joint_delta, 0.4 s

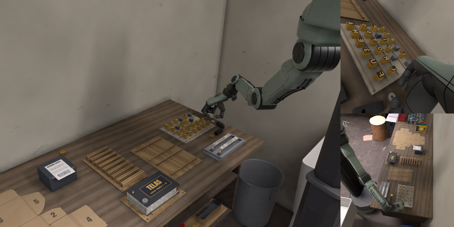R joints 28 38 47 34 -75 -73, 698 -195 21, -4 0 -100, 77 64 -3, 16, tips 22 32 129, 23 81 130, 8 52 89, -13 48 80. Torso joints 756. Base. Camera -426 928 899, 71 -52 -48, -57 -82 3

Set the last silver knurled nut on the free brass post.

R505496483517528472501t499500500i500500500m500500500r500500500
